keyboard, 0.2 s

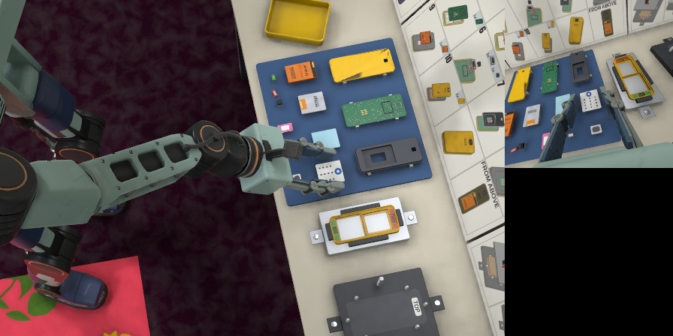R 76 1337 497, 70 70 14, 19 0 -98, 48. Camera 2194, -4 94 35, 100 4 0

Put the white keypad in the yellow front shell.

> x15
